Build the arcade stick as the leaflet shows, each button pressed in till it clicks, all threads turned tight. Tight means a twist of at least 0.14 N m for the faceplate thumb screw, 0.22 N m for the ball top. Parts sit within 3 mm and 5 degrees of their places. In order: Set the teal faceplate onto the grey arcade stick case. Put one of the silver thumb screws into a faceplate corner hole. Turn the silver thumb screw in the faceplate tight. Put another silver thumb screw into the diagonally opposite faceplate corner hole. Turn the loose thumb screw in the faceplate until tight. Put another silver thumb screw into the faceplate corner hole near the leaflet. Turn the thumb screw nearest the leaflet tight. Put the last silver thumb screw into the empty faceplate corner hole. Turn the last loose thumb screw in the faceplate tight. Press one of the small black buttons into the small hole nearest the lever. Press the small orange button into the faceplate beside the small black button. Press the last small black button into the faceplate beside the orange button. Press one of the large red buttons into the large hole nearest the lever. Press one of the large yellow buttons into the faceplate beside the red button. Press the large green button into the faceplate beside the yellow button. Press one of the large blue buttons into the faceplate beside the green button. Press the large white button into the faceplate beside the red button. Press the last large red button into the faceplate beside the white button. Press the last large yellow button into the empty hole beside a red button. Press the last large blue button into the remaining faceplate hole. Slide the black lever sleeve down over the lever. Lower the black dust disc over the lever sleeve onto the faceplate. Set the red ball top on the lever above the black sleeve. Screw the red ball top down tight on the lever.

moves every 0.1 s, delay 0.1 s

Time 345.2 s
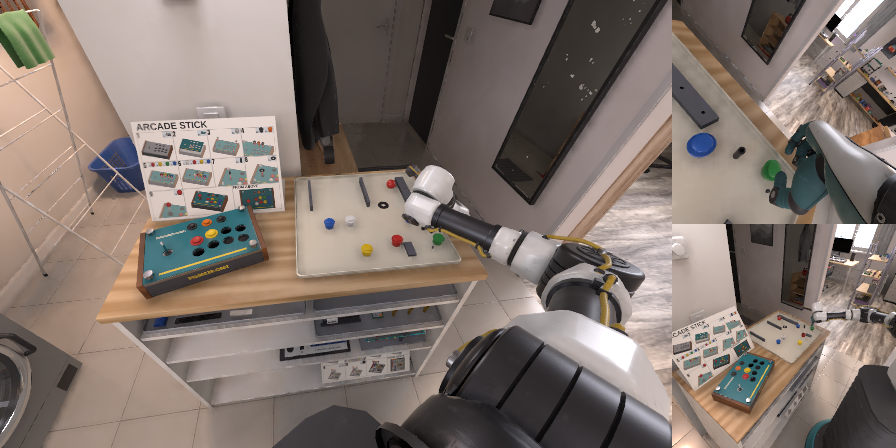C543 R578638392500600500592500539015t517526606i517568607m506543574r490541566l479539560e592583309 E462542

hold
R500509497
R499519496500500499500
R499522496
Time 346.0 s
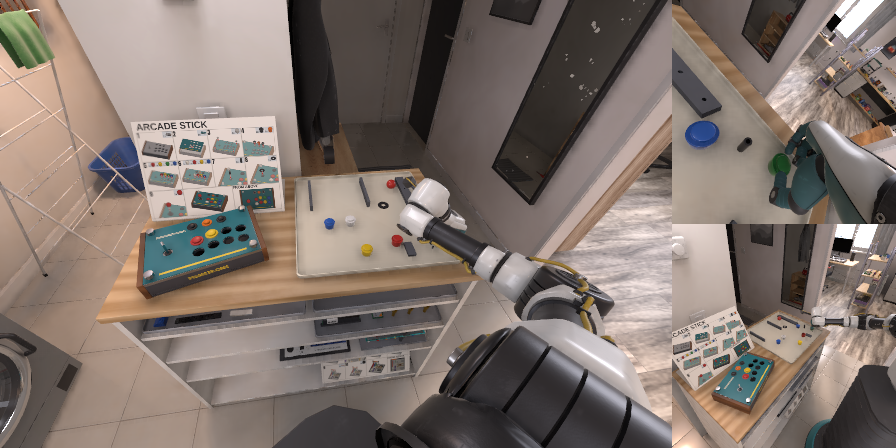C543 R578646392500600500592500539015t517526606i517568607m506543574r490541566l479539560e587594306 E462542

Rt500505500i500495500
Ri501490500
Ri500495500
Rt500501500i500498500
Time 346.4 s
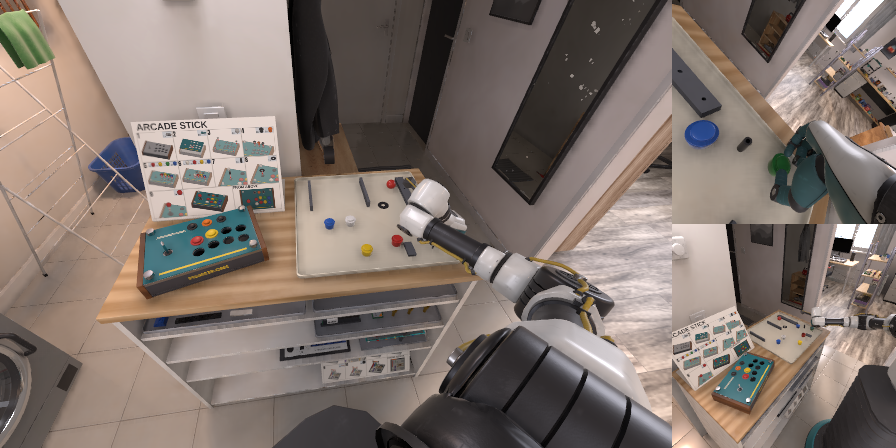C543 R578646392500600500592500539010t517529607i518564608m506543574r490541566l479539560e587594306 E462542

Rt500500499i500499499m500500499r500500499
Rt500502498i500497498m500500497r500500497l500500498
hold
Rt501504499i501496499m500500497r500500497l500500497
Ri501495499m500500497r500500497
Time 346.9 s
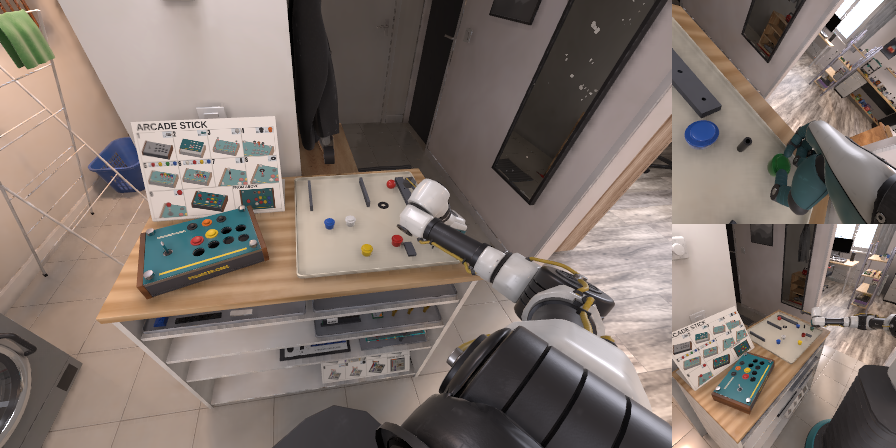C543 R578646392500600500592500539009t517529606i518563607m506543572r490541564l479539558e587594306 E462542

Rt500505498i501494498m500500497l500500498
Ri501493498m500500497r500500497l501501498
Rm500500497l501501498
R500490499i501493497m500500497r499500497l500501498
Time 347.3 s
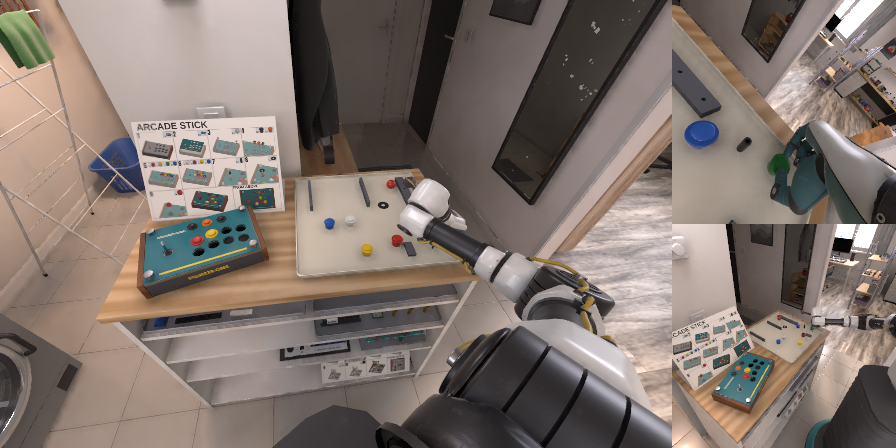C543 R578646392500600500592500539009t518529607i518563608m506543568r491540561l479540556e587594306 E462542

R500475500500499500500
R493466503500494500500m500500497r500501497l500500498
R481468508500487500500
R470477513500483500500m500501498r500501498l500501498
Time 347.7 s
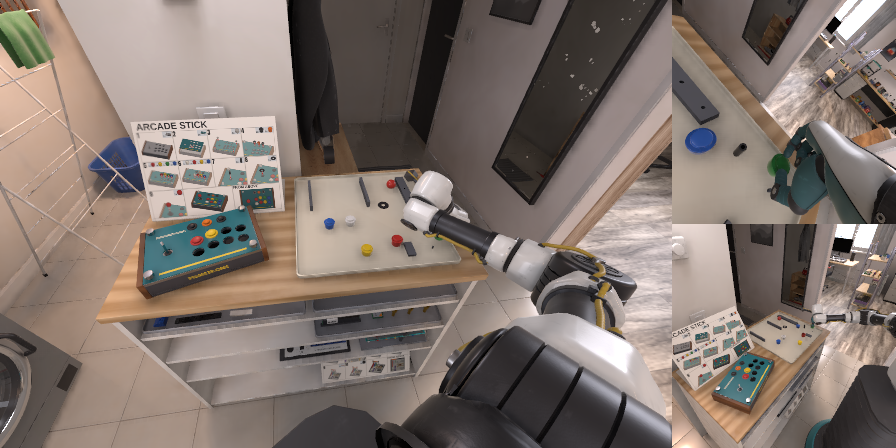C543 R578639392501600500591499542009t518529607i518563608m506544565r490541558l479541553e592585308 E462542

R463484517500483500500
R458488519500485500500
R452490520500485500500m500501499r500502499
R447490521500485500500
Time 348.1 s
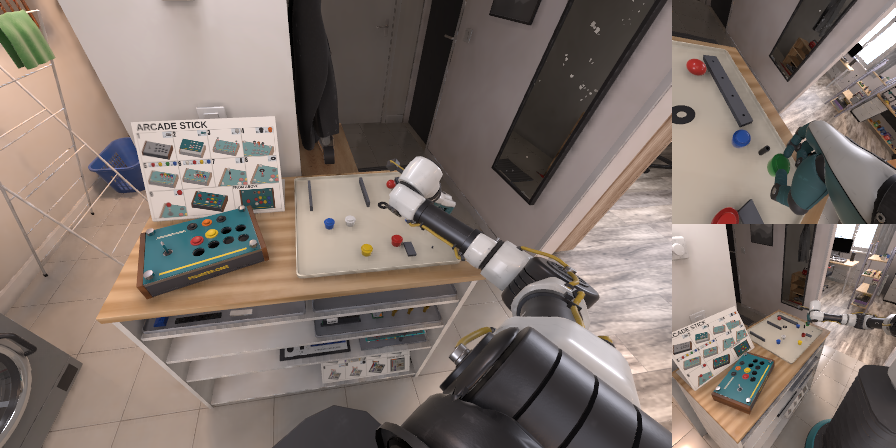C543 R565632398500600500579500561009t518529607i518563608m506544563r490541556l478541551e581596311 E462542

R444491521500485500500
R443491521500485500500
R444493520501485499500
R444493518501485500500
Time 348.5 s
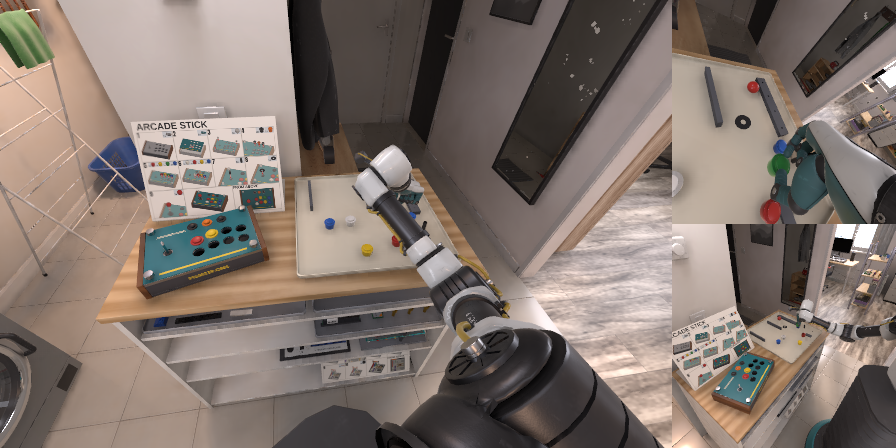C543 R544629407500600499566501575010t518529607i518563608m506545562r490543556l478542551e556609317 E462542

R443494516501486500500
R443493516501486500500
R443494514500486500500
R443494513500486500500
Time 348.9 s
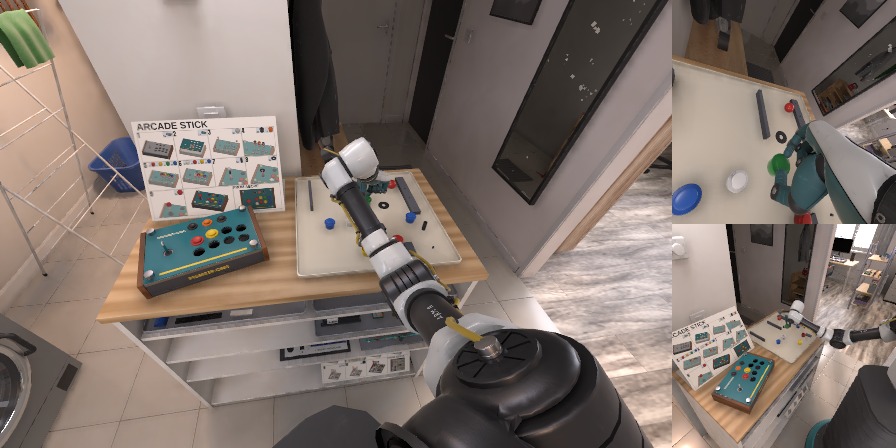C543 R522627414501600499549500587010t518529607i518563608m506545562r490543556l478542551e533609321 E462542

R442495511500485500500
R442495509501485500500
R443495507501485501500
R442495506501484501500
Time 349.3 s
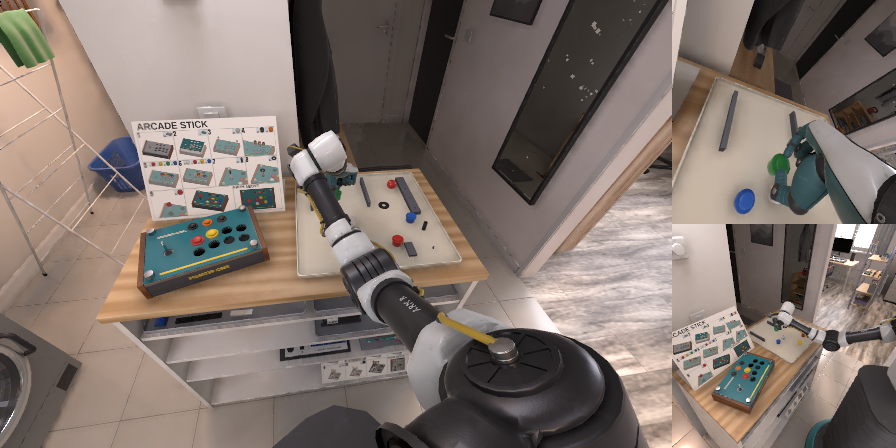C544 R500626420501600499531501595010t518529607i518563608m506545562r490543556l478542551e516603324 E462542

R441495503501483501500
R441495501500483500500
R442496497500482500500
R442496494500482500500
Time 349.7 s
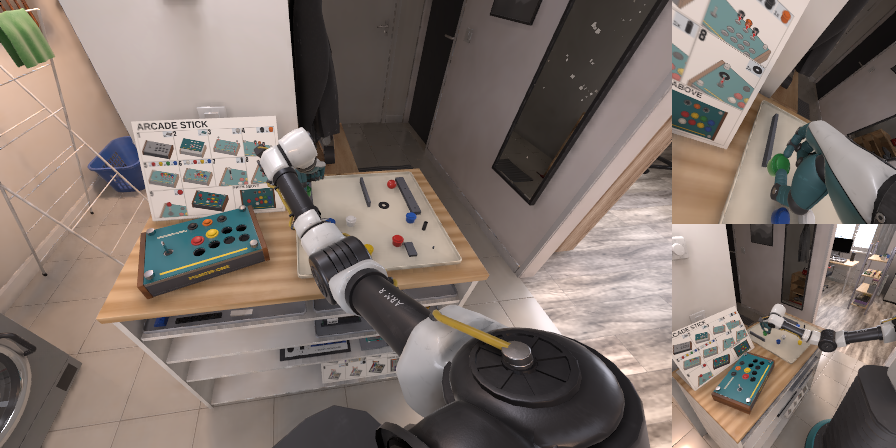C544 R477625422501600499509501600010t518529607i518563608m506545562r490543556l478542551e502595324 E462542

R442497490501481501500
R444496486501480501500
R447498481500479501500
R451498477500479500500
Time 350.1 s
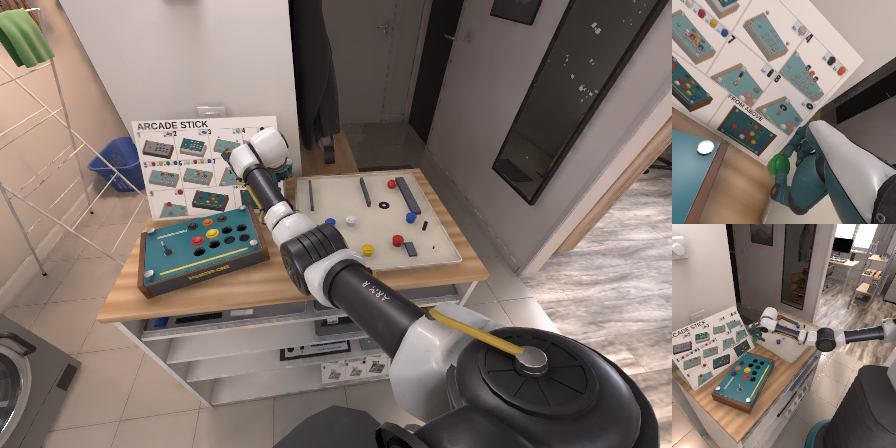C544 R454624419501600500483500599010t518529607i518563608m506545562r490543556l478542551e492587323 E462542

R456498474500479500500
R461499471500480501500
R467500467500480501500
R472502464500479501500
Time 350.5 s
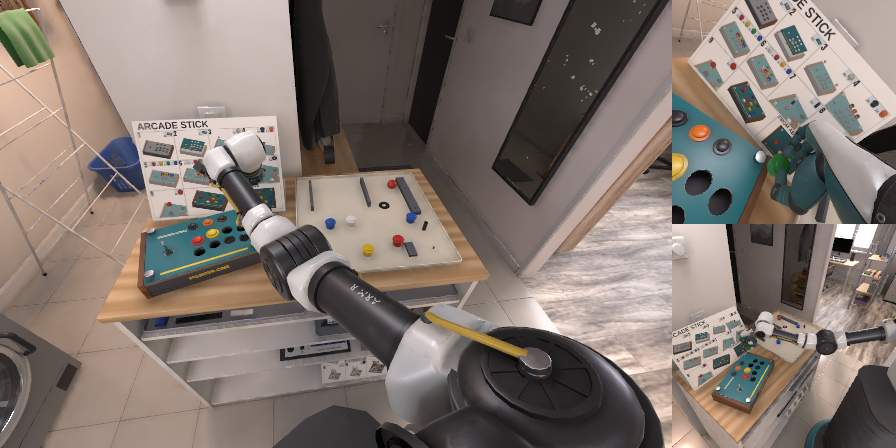C543 R436624410501600500456501590010t518529607i518563608m506545562r490543556l478542551e485586319 E462542

R478502464500479500500
R484503466500479500500
R489505470499479500500
R494507476499481500500
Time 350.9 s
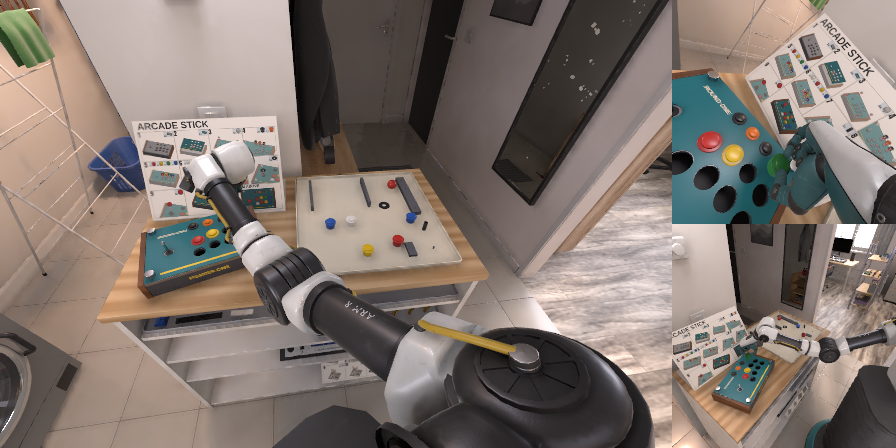C543 R427625397501600500433500574010t518529607i518563608m506545562r490543556l478542551e484594313 E462542

R497504486500488500500
R499501494500495501500
hold
hold
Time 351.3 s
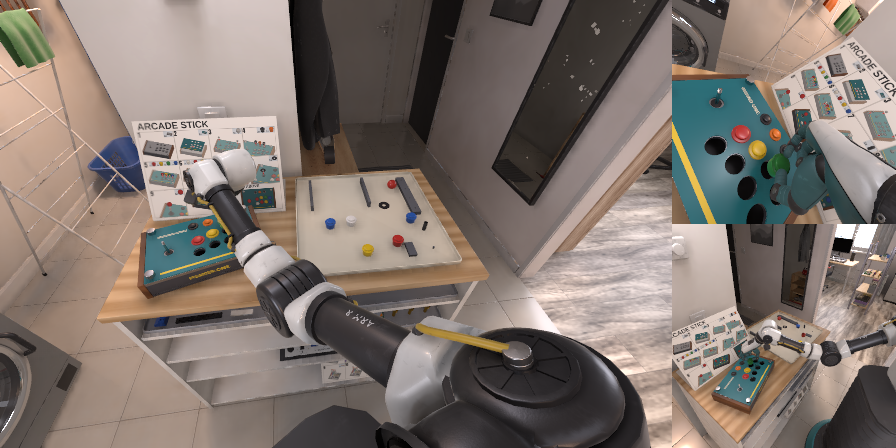C543 R425628391500600500420500561010t518529607i518563608m506545562r490543556l478542551e484597311 E462542

R500507498
R500514498
R501517498
R500511499
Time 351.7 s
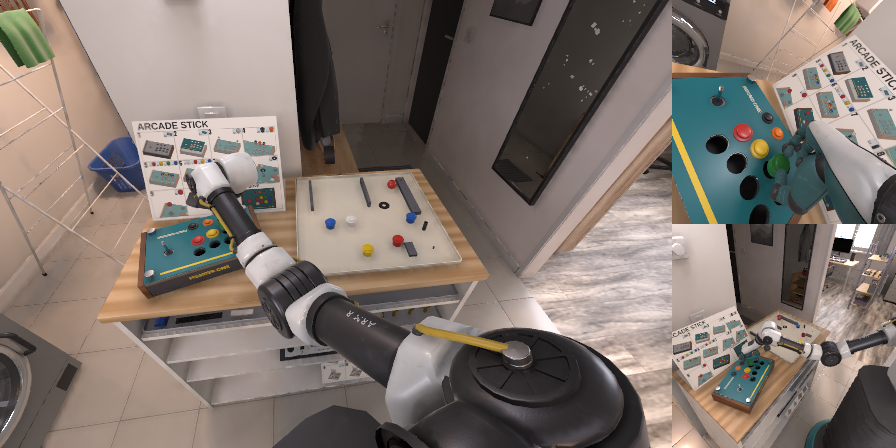C543 R425631391500600500420500561010t518529607i518563608m506545562r490543556l478542551e485598311 E462542

R500505499
R500500498
hold
hold
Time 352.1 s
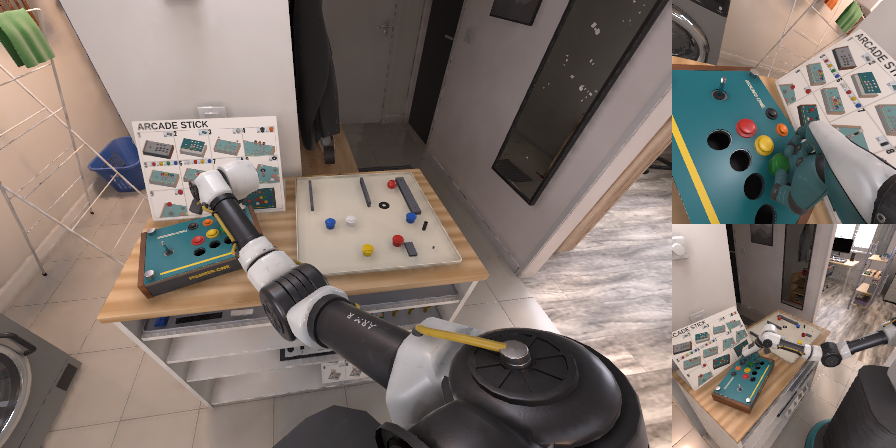C543 R425634391500600500420500561010t518529607i518563608m506545562r490543556l478542551e485599310 E462542

hold
R500501499t500507497i501492496
R500504499
R500507499
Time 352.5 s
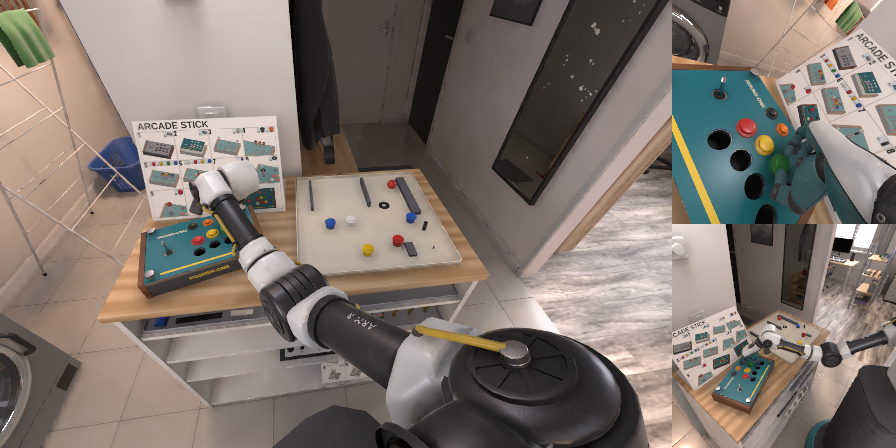C543 R425635391500600500420500561010t517529607i518563608m506545562r490543556l478542551e485599310 E462542

R500507499
R500507498
R500508498
R500511499
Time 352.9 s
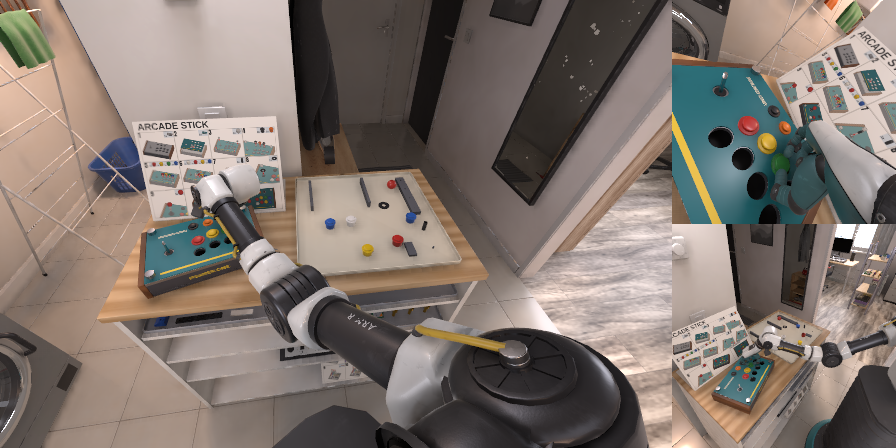C543 R425637391500600500421499561010t517529607i518563608m506545562r490543556l478542551e485600310 E462542

R500513499
R500513499
hold
hold
Rt500504499i500496499
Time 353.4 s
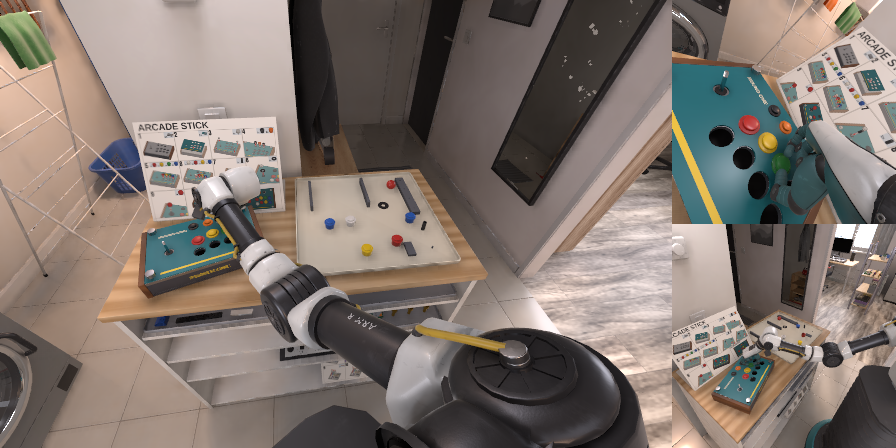C543 R424637392499600501421499561010t518529606i518563607m506545562r490543556l478542551e485600311 E462542

Rt500500501i500499500
Rt500498500i500502500
Rt500497501i500503501
Rt500497501
hold
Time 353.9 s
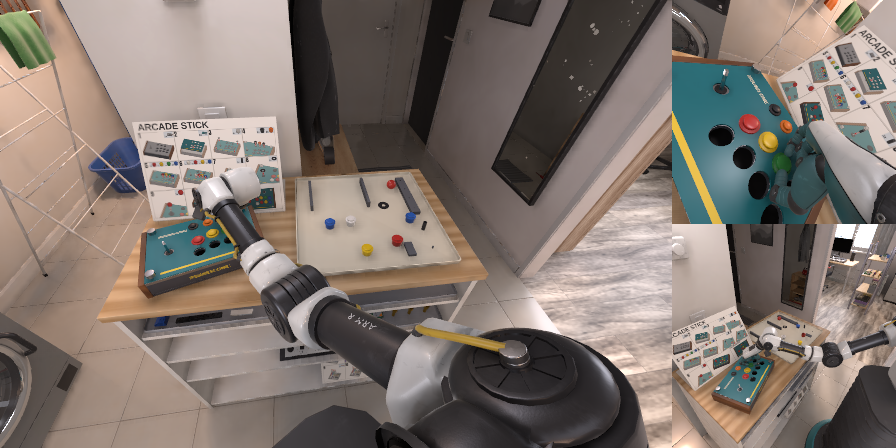C543 R425638392499600501421499561012t518528605i518564606m506545562r490543556l478542551e485600311 E462542

R500501498499499499500t499497502i499504502
R500487498t499496502i499505502
R509477501499496499500t499496502i498505502
R525473505500491500500t500499501i499503501m500499502r500499502l500499501
R542479508500488500500t500501500i500501500m500498507r500498504
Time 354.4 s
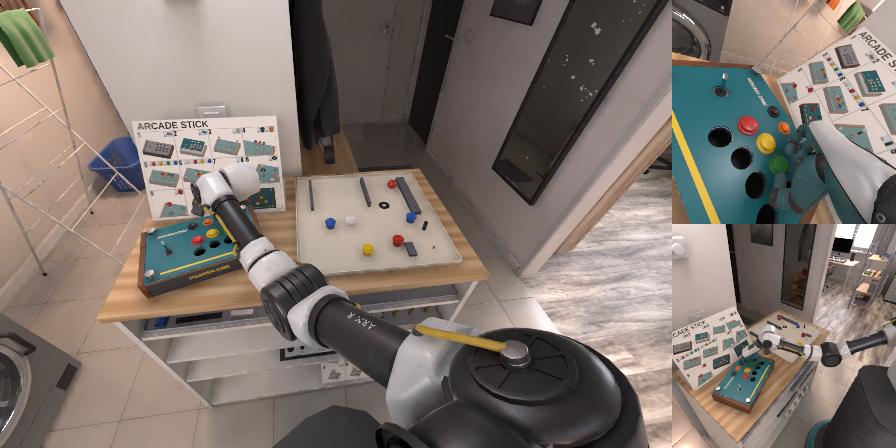C544 R426635391500600500419501559017t517524606i517568607m506545562r490543556l478542551e486599311 E462542

R550487509500488500500m500499508r500497505l501498505
R553492511500489500500m500499507r500498506l501499504
R552496511499490500500m500500505r500500504
R552498511499491500500m500500504r500500504l500500502
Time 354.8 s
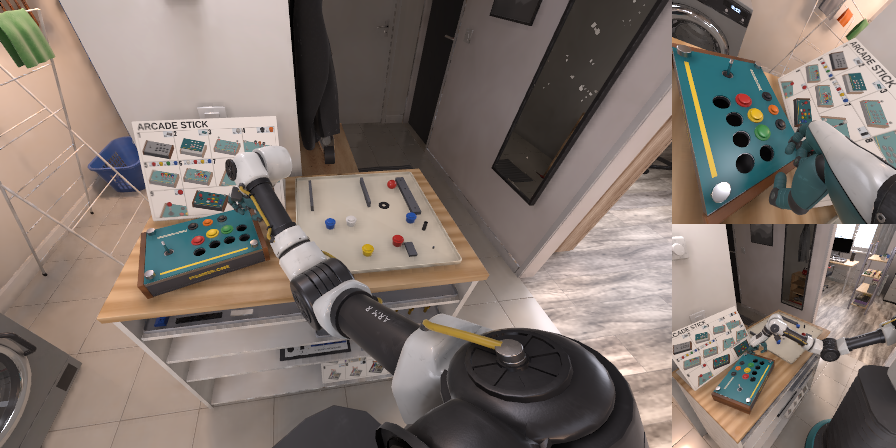C543 R444629395500600500411500546016t517525607i517569607m506544570r490540561l479540555e498603317 E462542

R552499511499492500500
R552500511500492500500l500500502
R552500511500492500500r500500502l500500502
R552502511500491500500
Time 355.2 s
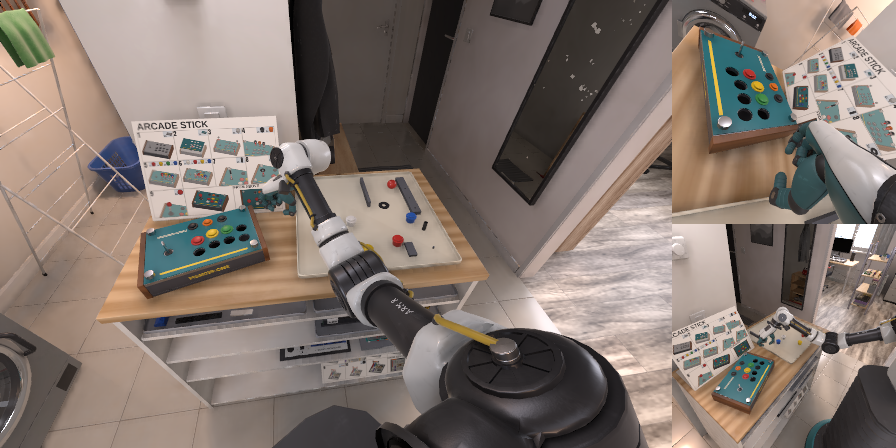C544 R464629400500600500406500535016t517525606i517569607m506543574r490540565l479540557e514604323 E462542

R552504512500491500500
R550507511500491500500l500500501
R548510510500491500500
R540513508500491500500
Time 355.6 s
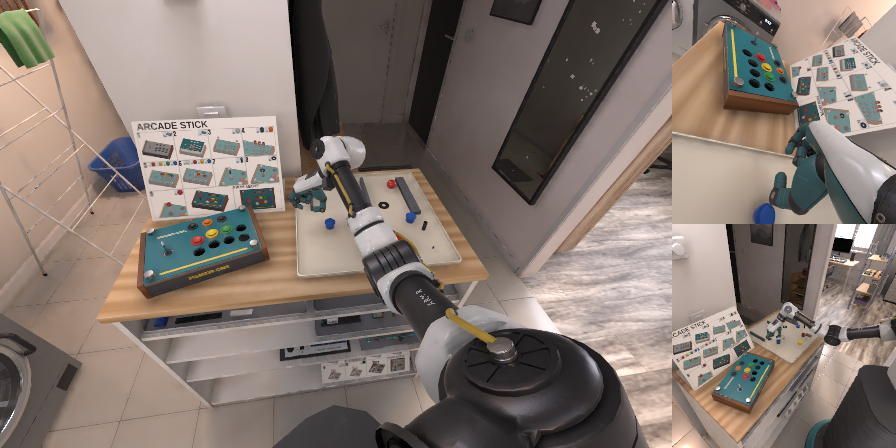C544 R484631405500600500403500523016t517525606i517569607m506544574r490540566l478539559e529601327 E462542

R528515505500492500500
R515513502500494500500
R506506500
hold
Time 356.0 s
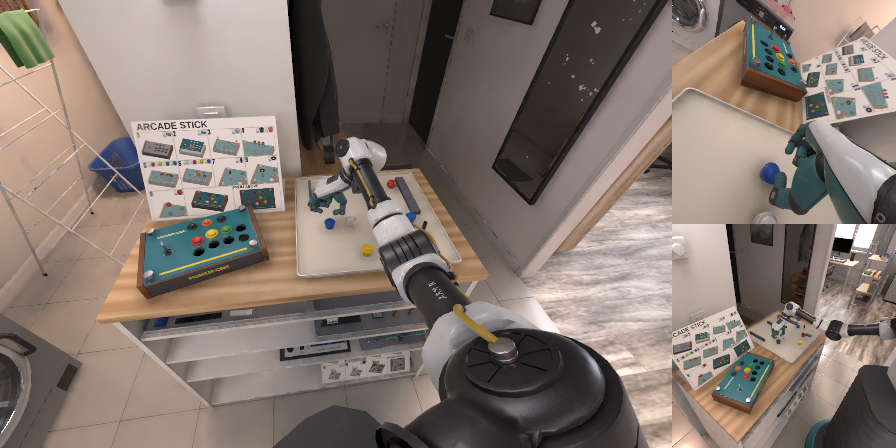C544 R496638407500600500401500513016t517525606i517569607m506544574r490540566l478539559e534598330 E462542

hold
hold
R501510499
R501520500
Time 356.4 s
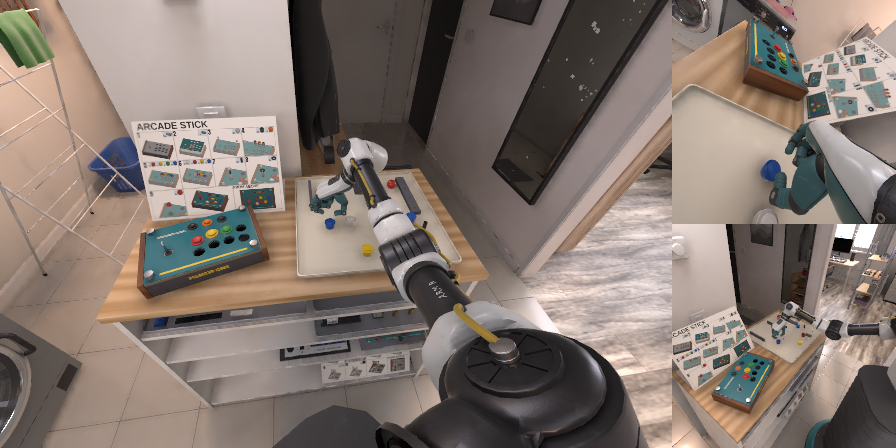C544 R497638408500600500401500512016t517525606i517569607m506544574r490540566l478539559e535597330 E462542

R501522499
R500514499500500500500
R500506498
hold
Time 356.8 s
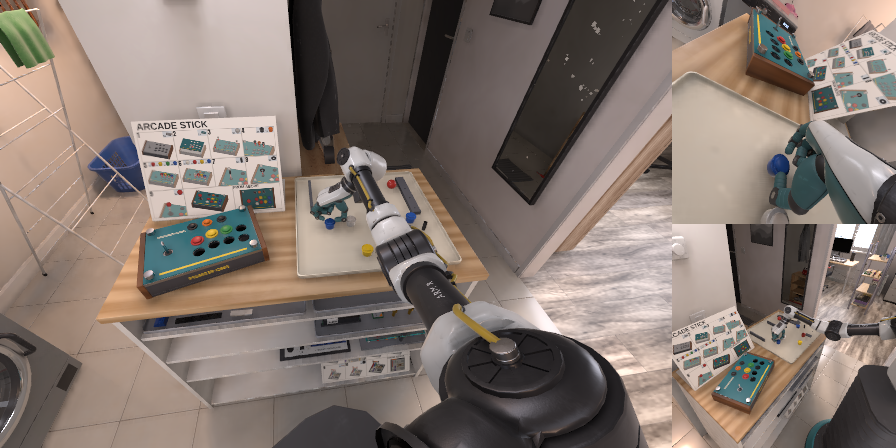C544 R497646408500600500401500512016t517525606i517569607m506544574r490540566l478539559e533598330 E462542

R500498498
Rt500506500i500494500
Rt500505500i500499500
Rt500504499i500497499m500500499r500500498l501500499
Rt500503499i500498499m500500497r500500497l501500497
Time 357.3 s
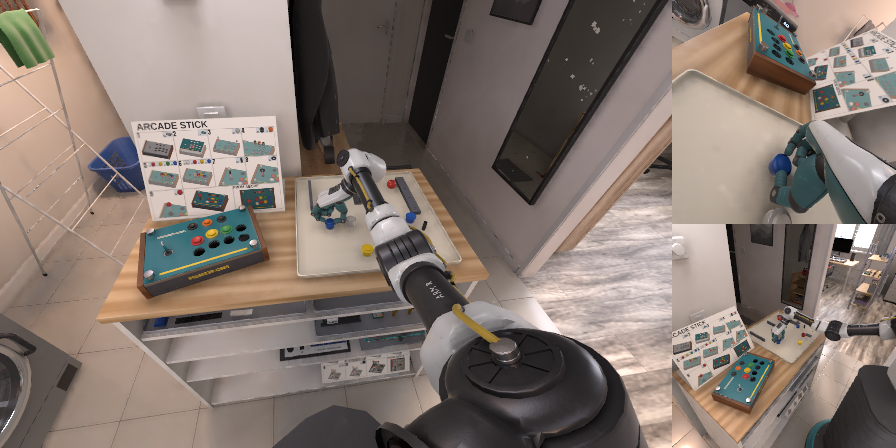C544 R497646408500600500401500512012t517528607i517566608m506544574r490540566l478539559e533598330 E462542

hold
Ri500497499m500500497r500500497
Rt501502499m500500497r500500497l500500498
Rm500500497l500500498
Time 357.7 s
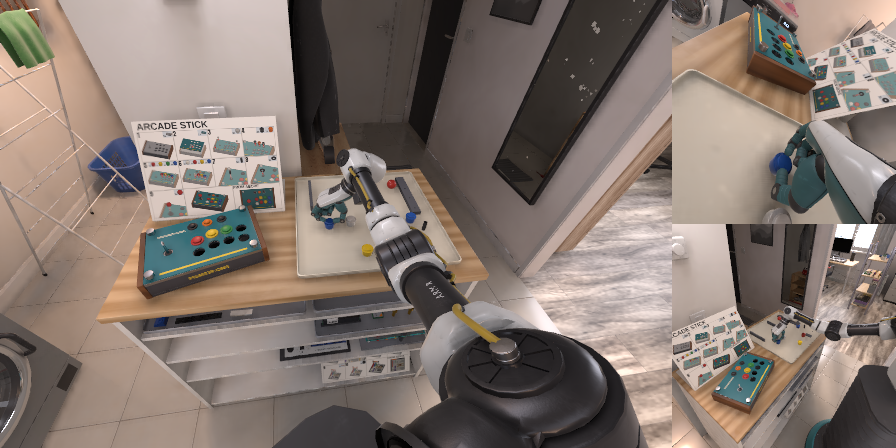C544 R497646408500600500401500512009t517530606i518565607m506544571r491540563l479540557e533598330 E462542

Rt501503499i501497500m500500497r499501498
Rr499501498l500501498
R500490498
R500475499t500504499i500497499r500501499
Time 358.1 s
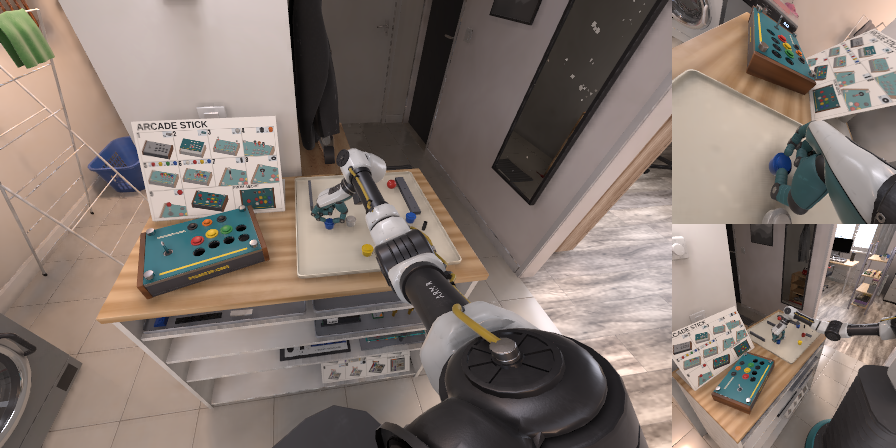C544 R497646408500600500401500512009t518530606i518565607m506544567r490541560l479540555e533598330 E462542

R493461497500503500500i500496499m500501499r500501499
R481455494500508500500m500501498r500501498l500500499
R466461489500512500500t500502499i500498499m500500499r500501499
R455470487500513500500t500503499l501500500
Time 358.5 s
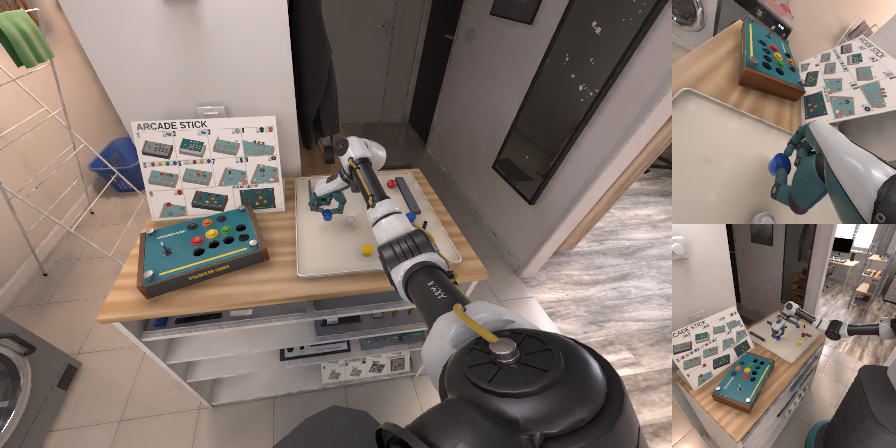C544 R494635408500600500401500516009t518530606i518565608m506544566r490542559l478541553e534598329 E462542

R449479485500512500500i501497499r500500501
R446484485500511500500t500504498i501496498
R446488485500510500500t500502499i500498499
R446491485500510500500m500500501
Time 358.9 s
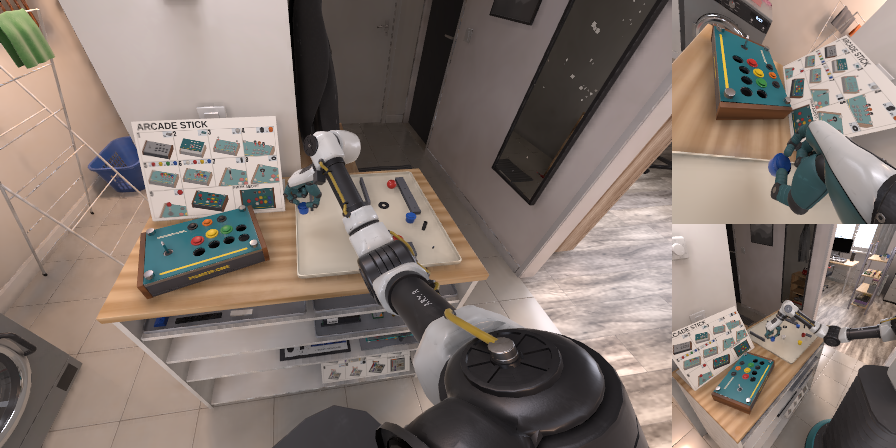C544 R476626403500600500405500533009t517530606i518565608m506544566r490542559l479541553e523602326 E462542

R446494485500510500500l500500501
R445496485501510500500r500500501
R445497485501510500500
R447501485501511500500
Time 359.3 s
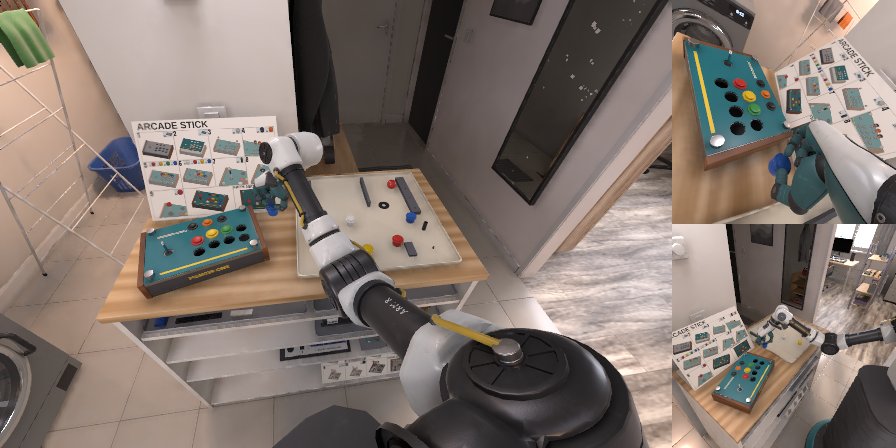C543 R455624398500600499411500545009t517530606i518565608m506544567r490542559l479541554e506603321 E462542

R455504487500511500500
R466509489500510500500t500503499i500497499m500500501
R480508493501507500500
R491504496
